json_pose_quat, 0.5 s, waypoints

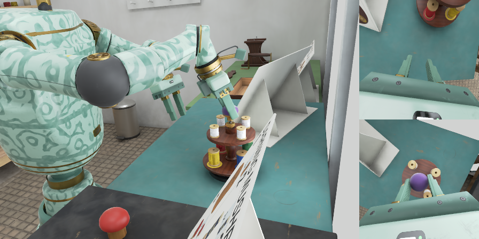R 585 -99 187, 36 11 -92, 27 -96 -1, 43. L 423 38 132, 29 -17 -94, -50 -86 0, 37. Base. Camera 555 -850 472, -13 92 -37, 99 11 -9
{"right": {"position": [0.585, -0.099, 0.187], "rotation": [0.030, -0.972, -0.134, -0.192], "gripper": 0.043}, "left": {"position": [0.423, 0.038, 0.132], "rotation": [0.044, 0.951, -0.257, 0.164], "gripper": 0.037}, "base": [0.000, 0.000, 0.000]}

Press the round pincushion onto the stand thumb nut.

{"right": {"position": [0.585, -0.099, 0.181], "gripper": 0.037}}
